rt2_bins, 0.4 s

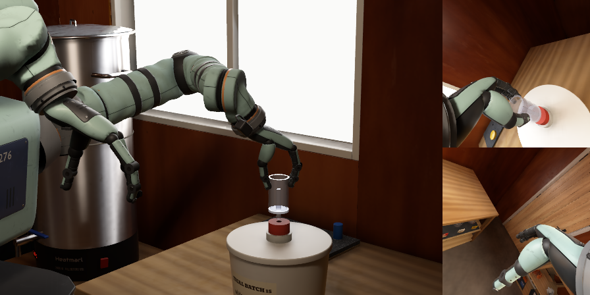R 415 -138 386, 0 0 -100, 100 0 0, 81, tips 13 -10 103, 18 89 104, 3 90 105. L 490 328 269, 1 0 -100, -70 -71 -1, 31, tips 12 -18 104, 18 -61 105, 4 -62 105. Base. Camera 889 -842 638, -39 89 -24, 92 40 -2

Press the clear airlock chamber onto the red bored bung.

0 128 128 128 128 128 128 0 128 128 128 128 128 128 128 128 128 128 128 123 128 127 128 203 128 128 128 128 128 128 128 128 128 128 128 128
